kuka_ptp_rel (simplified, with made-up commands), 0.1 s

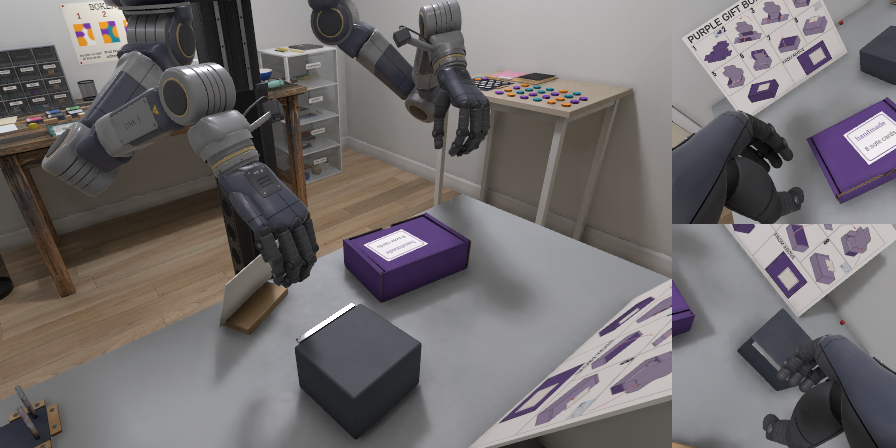R joints 49 63 -62 85 54 -80 5, 578 -258 146, -7 -5 -100, 95 30 -8, 40, tips 15 21 124, 21 76 125, 4 77 125, -12 77 122, -27 78 109. L joints 39 53 -52 106 45 -91 32, 519 135 197, -2 -22 -97, -99 15 -2, 30, tips 15 -25 125, 21 -70 125, 4 -70 126, -13 -70 122, -28 -71 109. Torso joints 565. Base. Camera 1013 -469 473, -71 50 -50, 59 80 -5

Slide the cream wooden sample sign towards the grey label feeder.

R: PTP_REL {A1 0.21, A2 0.37, A3 -0.02, A4 0.46, A5 1.40, A6 -2.32, A7 -0.85}
R: GRIP(31.1)
R: SET_thumb({thumb_x 0.0, thumb_y -1.3, thumb_z 0.0})
L: GRIP(30.2)
